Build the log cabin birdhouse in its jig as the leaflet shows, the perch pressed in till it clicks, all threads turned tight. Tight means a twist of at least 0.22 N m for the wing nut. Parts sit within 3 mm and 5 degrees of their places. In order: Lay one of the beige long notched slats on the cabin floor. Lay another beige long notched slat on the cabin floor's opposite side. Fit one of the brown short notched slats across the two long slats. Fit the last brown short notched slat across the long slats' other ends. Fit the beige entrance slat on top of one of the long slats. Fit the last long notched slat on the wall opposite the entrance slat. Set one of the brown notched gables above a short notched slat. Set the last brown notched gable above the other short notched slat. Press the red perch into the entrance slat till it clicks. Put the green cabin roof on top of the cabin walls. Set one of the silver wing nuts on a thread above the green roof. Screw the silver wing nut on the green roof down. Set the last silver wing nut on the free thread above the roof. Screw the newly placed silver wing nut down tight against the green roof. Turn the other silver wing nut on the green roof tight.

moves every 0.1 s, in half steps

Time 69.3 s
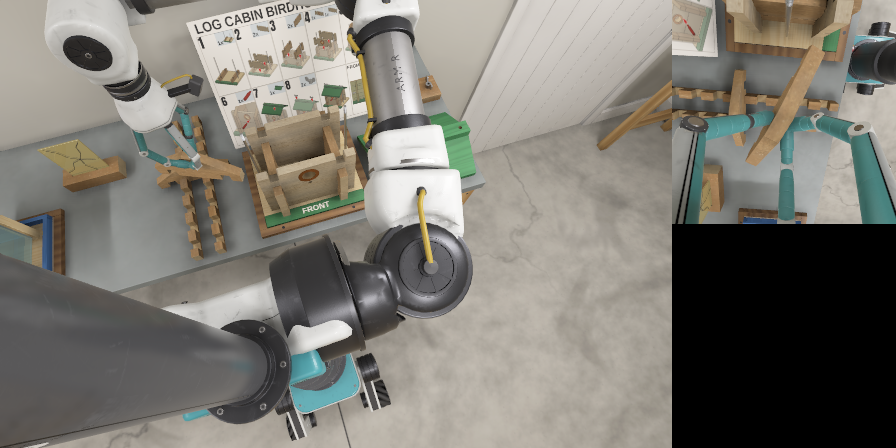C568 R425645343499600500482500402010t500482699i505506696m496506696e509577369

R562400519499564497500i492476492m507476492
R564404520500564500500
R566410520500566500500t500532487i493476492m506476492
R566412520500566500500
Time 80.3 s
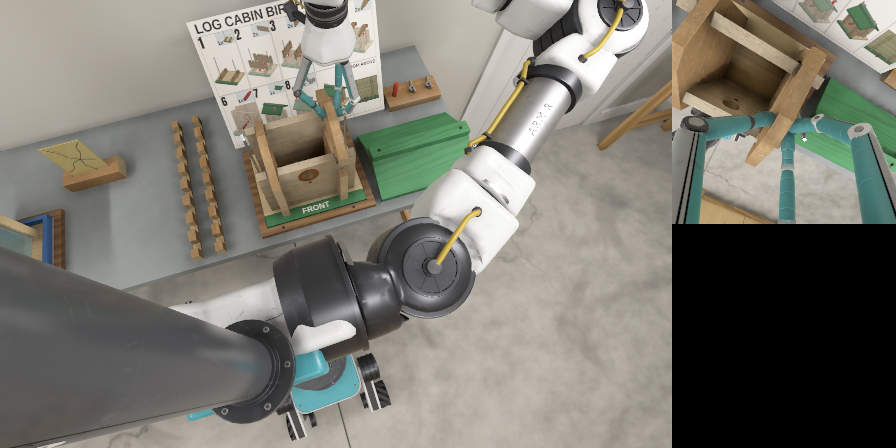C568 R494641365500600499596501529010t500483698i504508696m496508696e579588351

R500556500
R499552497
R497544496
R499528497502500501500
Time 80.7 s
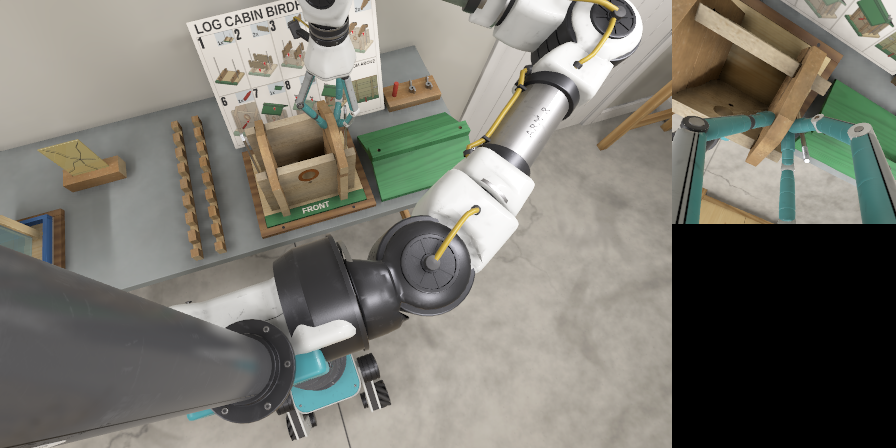C568 R494650366499600497596502529010t500483698i504508696m496508696e580592351

hold
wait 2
Rt500521493i483484491m516485491
R498498499t500507498i494495498m506495498
Rt500499500i501500500m499500500
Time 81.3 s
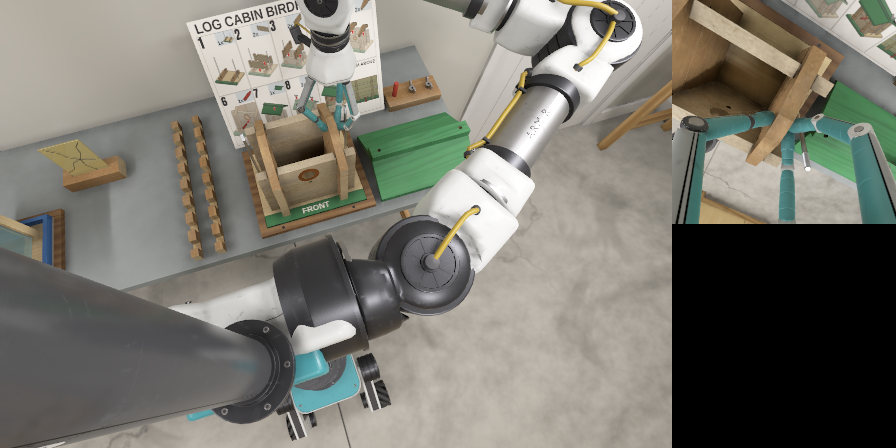C568 R494652366499600498596502529012t500482699i504508697m495508696e581592350

R498492499t500499500i501501500m499501500
R498472499t500499500i502501500m499501500
R500442500500502500500t500499500i502501500m498501500
R503404504500506500500t500495500i507503501m493503501
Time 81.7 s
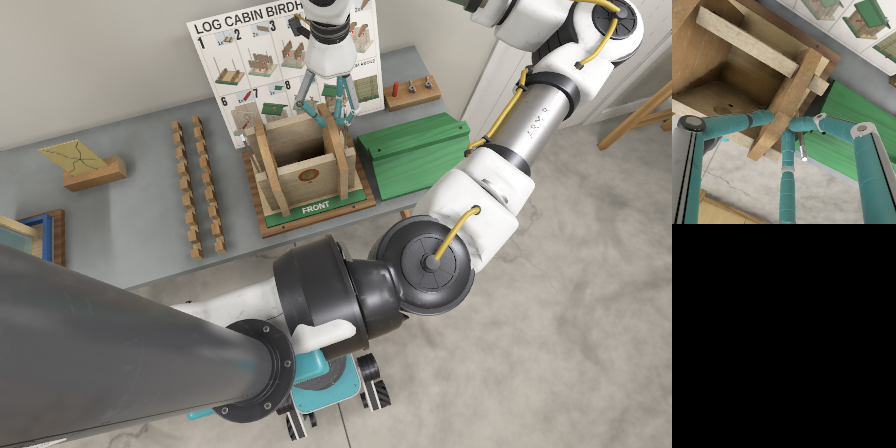C568 R494646366499600498596502529017t500479699i507510697m493510697e580591350

R509380509500510500500t500491500i513504502m486504502e498458495
R513386518500514500500t500494500i513503502m487503502
R520412526500520500500t500499501i510502502m491502502
R529462540501528498500t500502500m496501501
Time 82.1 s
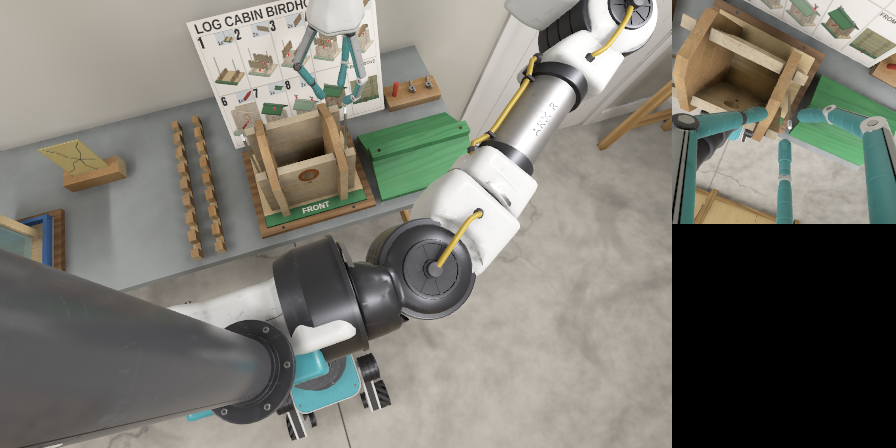C568 R497630370498600498598503520038t500473700i521513699m479513699e579585350

R540506554501538498500t500501500
R555538573501552498500i501500500m498500500
R566554590501562498500
R574558601501570498500i501500500
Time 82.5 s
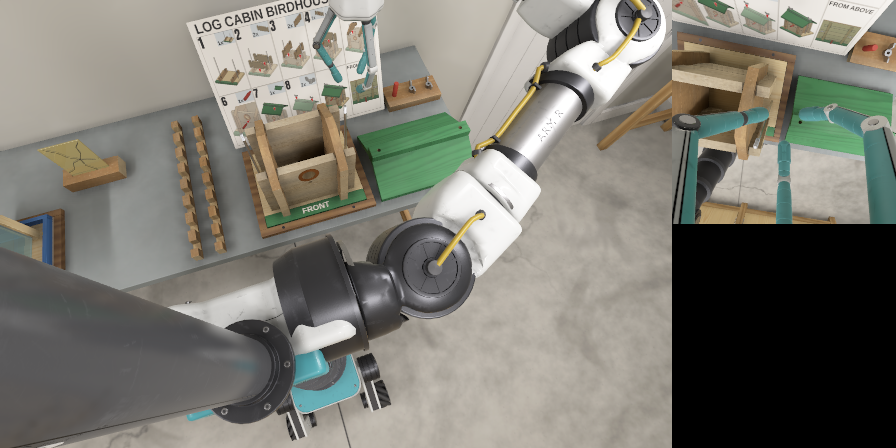C568 R506636382498600498600502491040t500474699i522513700m477513699e583588347

R577558605501574498500
R577556605504574497500e519520485
R578558606504574497500e514518489
R577556607504574497500e507514495
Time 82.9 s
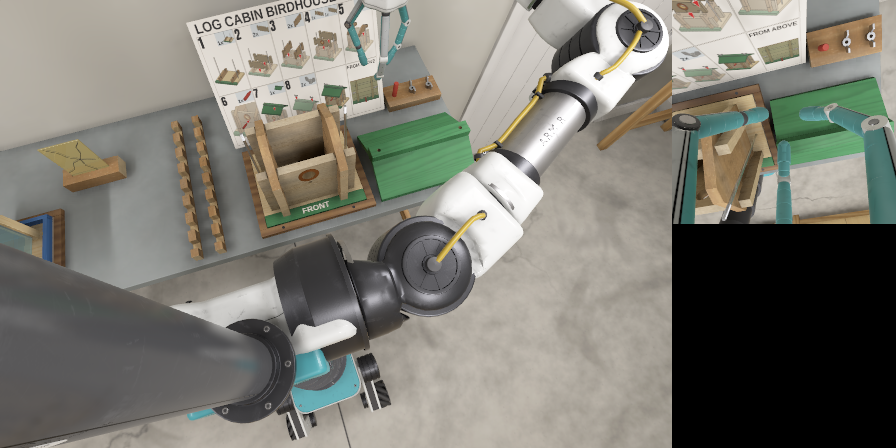C568 R519645400498600499587501451040t500474699i523513700m477513699e586591345

R577558605502574496500e498512504
R574568601502570496500
R566580590502564496500
R552602569504550497500
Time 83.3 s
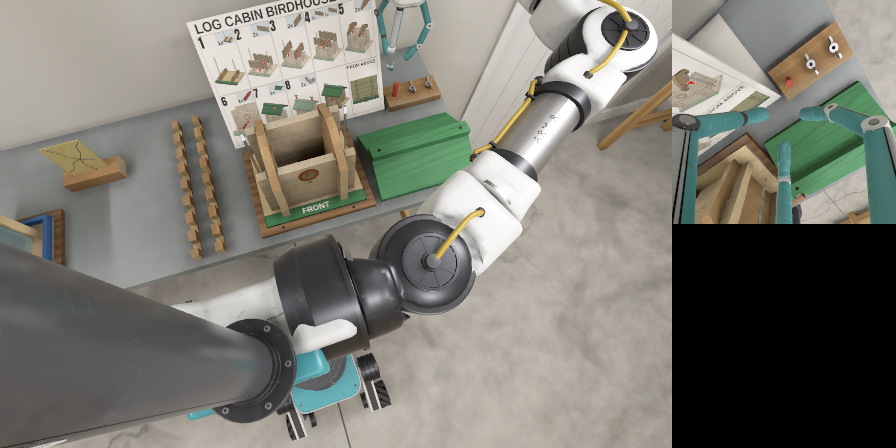C568 R531657417500600499562499422040t500474699i523513700m477513699e585594347

R534618547503534499500
R518612525503518499500
R508592511503510499500
R504556502
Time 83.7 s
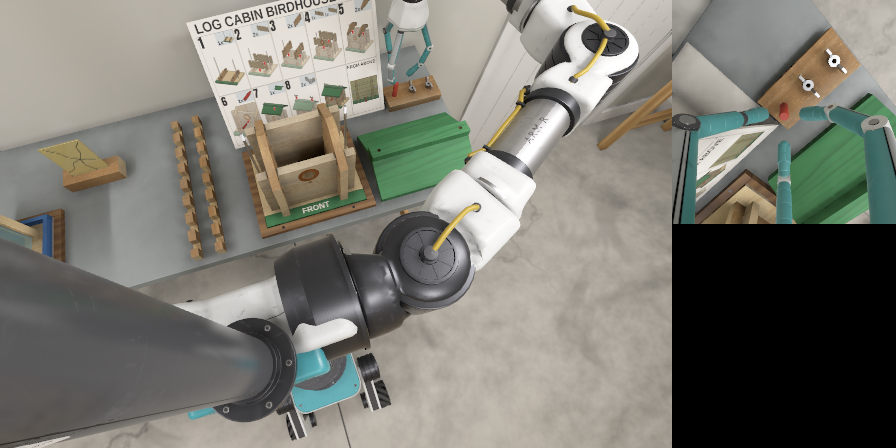C568 R534675422500600499552499415040t500474699i523513700m477513699e584599348

R501528498
hold
hold
hold
hold
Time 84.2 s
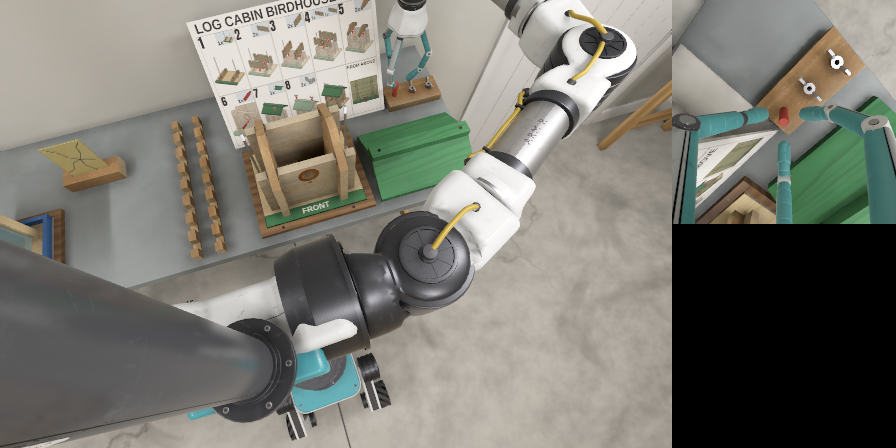C568 R535677422500600500552500414040t500474699i523513700m477513699e584601348

R496510495t500504500i497498500m504498500
R492524494t500507498i490494497m510494497
R492536494t500501500i498499500m501499500
R496536495t500504499i494496498m506497498
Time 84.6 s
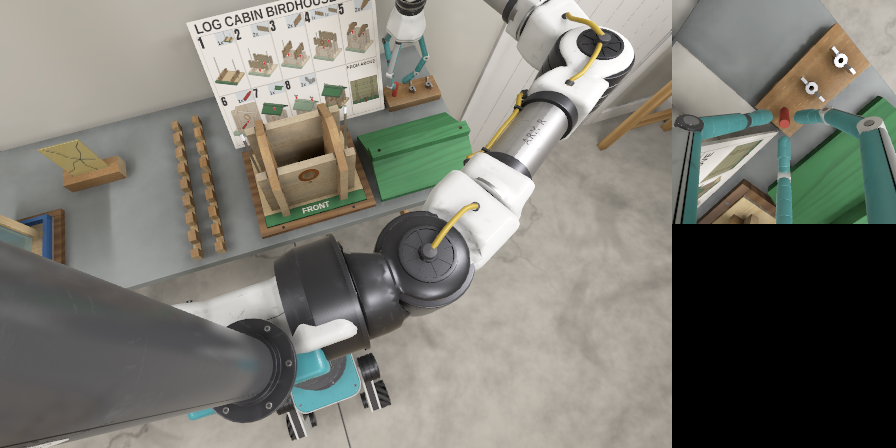C568 R534681422500600500552500415026t500479698i516509698m484509698e584602348

R497526496t500513497i485491495m515491495
Rt500501500i498499500m502499500
Rt500495502i507504503m494504503
R499498497t500491503i512507504m488507504
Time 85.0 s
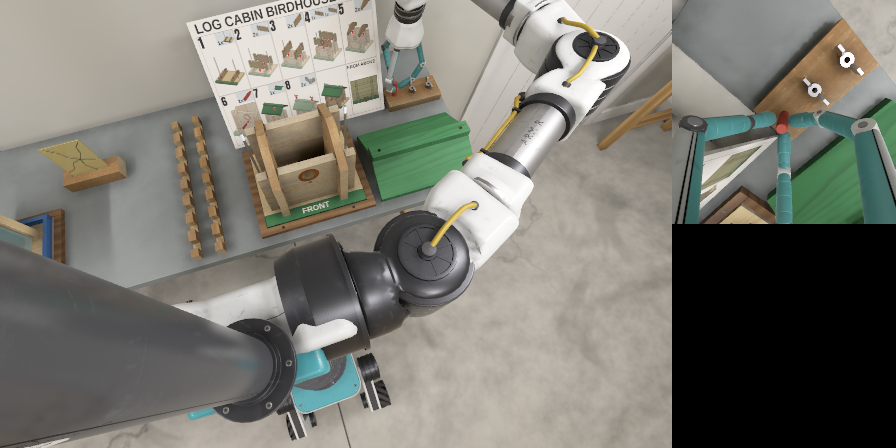C568 R534685421500600500552500415021t500481698i513508698m486508698e584603348

Rt500497501i507504502m494504502
Ri502501500m498501500
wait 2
R499494497
hold
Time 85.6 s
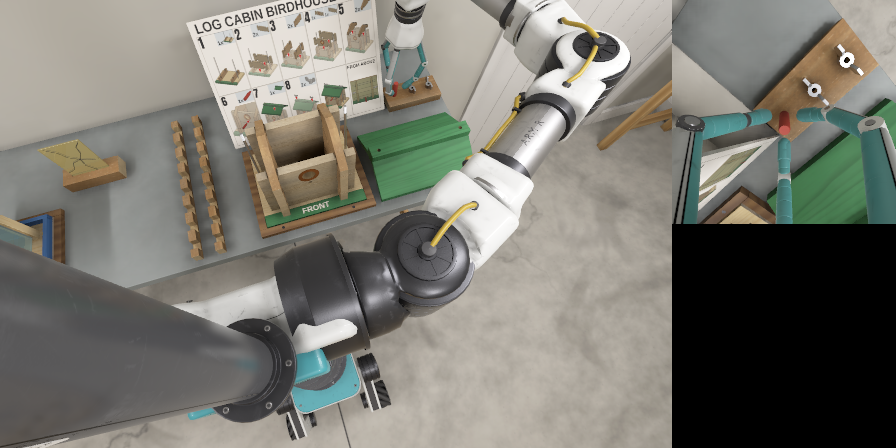C568 R534684421500600500552500415033t500478699i520511700m480512699e584603348

hold
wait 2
Rt500505500i496498500m504498500
hold
Ri496498500m504498500
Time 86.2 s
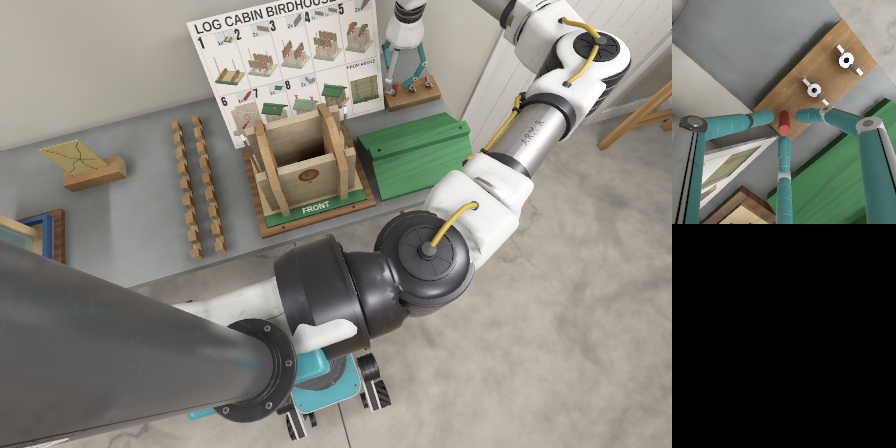C568 R534684421500600500552500415026t500481699i517510700m483510699e584603348

Rt500505500i496497500m504498500
Ri496497500m504497500
Rt500505500i496497500
Rt500505500i496498500m504497500
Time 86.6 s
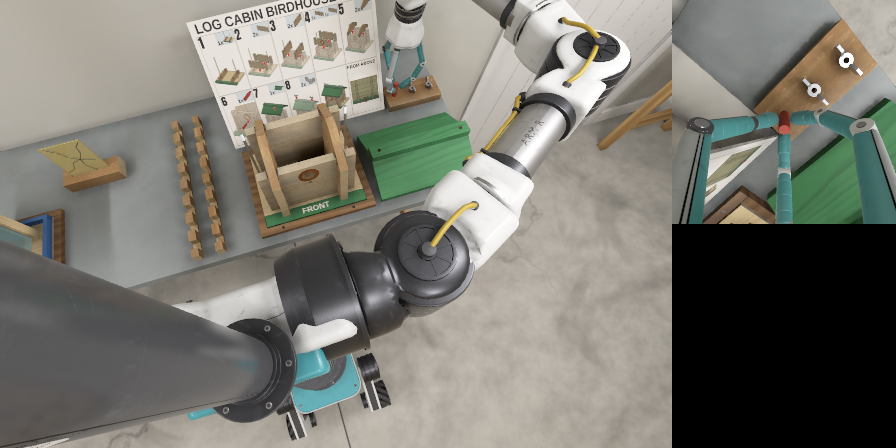C568 R534684421500600500552500415015t500487699i512507699m488507699e584603348

Rt500505500i496498500m504498500
Rt500505500i496498500m504498500
Rt500501499i498499499m501499499
Rt500506498i492495497m508495497
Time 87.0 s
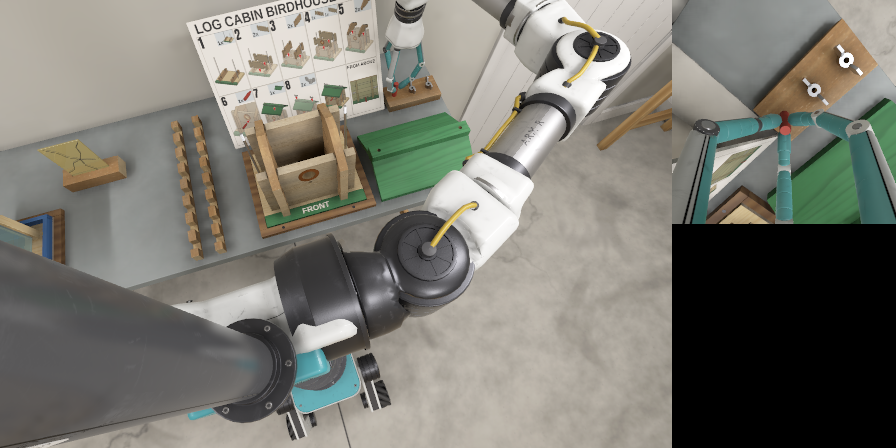C568 R534684421500600500552500415010t500490700i510506700m489506700e584603348

Rt500511495i485492493m514491493
Rt500514494i483490492m517490492
Rt500513495
R499490497
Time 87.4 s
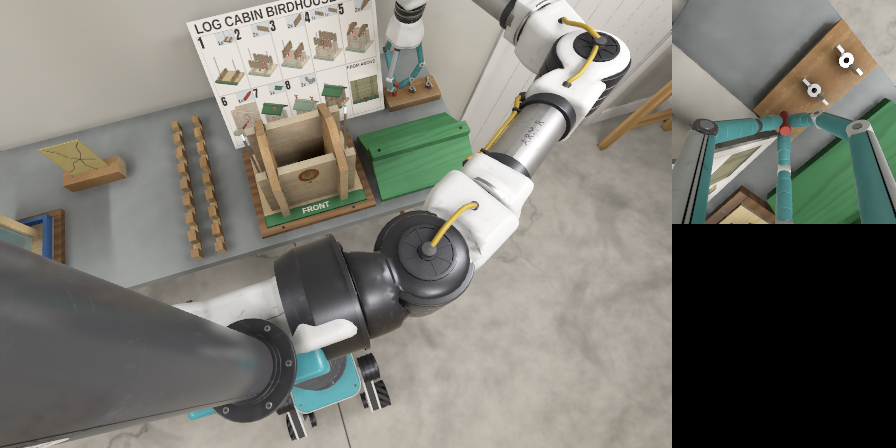C568 R534684421500600500552500415007t500492698i509505699m490506699e584603348

R499480497t500512496
R499464497
R497452496
R497432496
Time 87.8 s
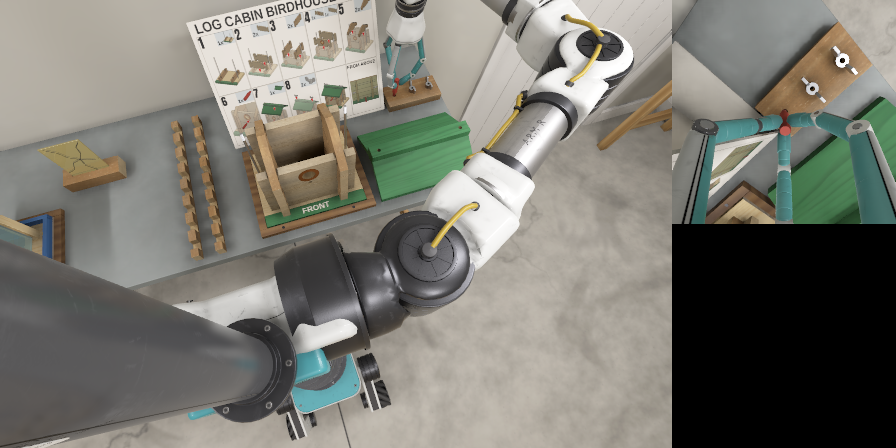C568 R534680422500600500552500415007t500491699i509505699m491506699e584602348

R497406496e501470498
R499394497e497466501
R499400497e498468499
R499424497
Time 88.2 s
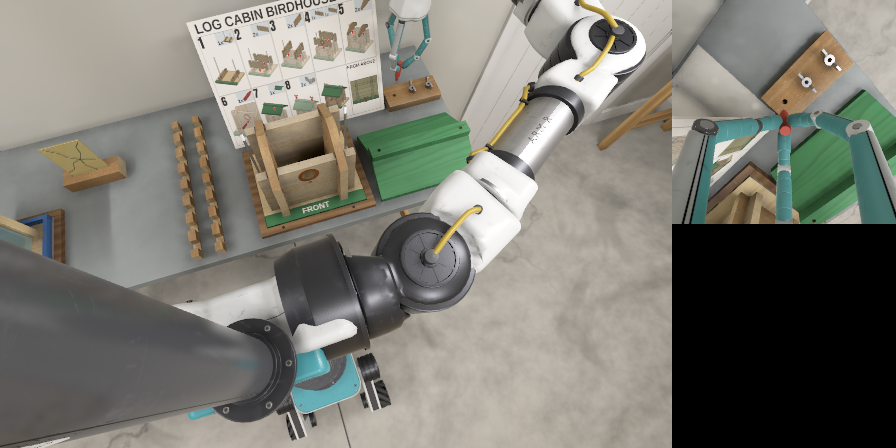C568 R534665421500600500552500415007t500491699i509505699m491506699e584597347

hold
hold
R497492496
hold
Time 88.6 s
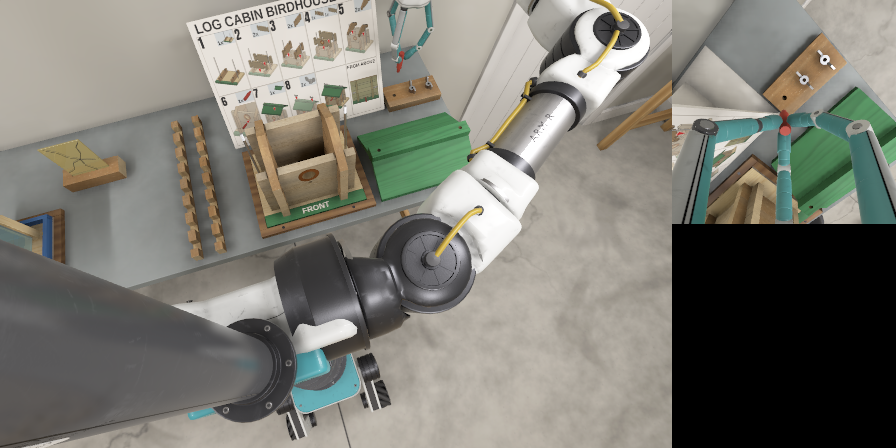C568 R534660422500600500552500414007t500491699i509505699m491506699e584595348

hold
hold
B496503494
B489508484
B481513472
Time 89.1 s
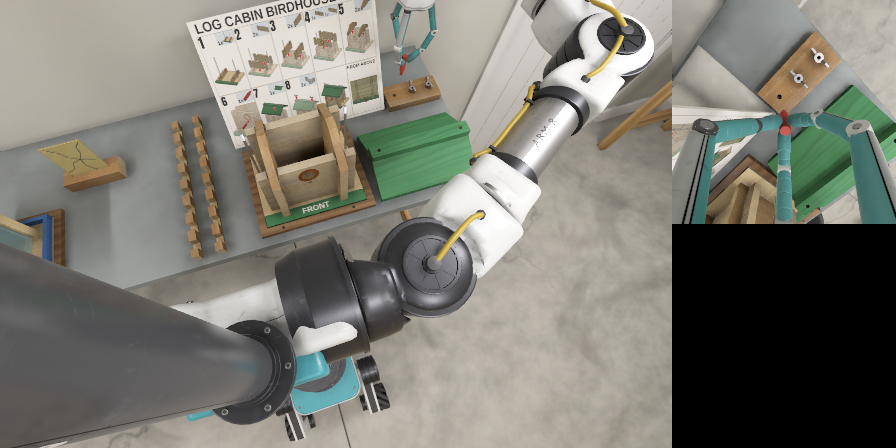C568 R537661418500600500550500413007t500491699i509505699m491506699e585595343

B474518461
B468523451
B462528442
R496494495 B457532435
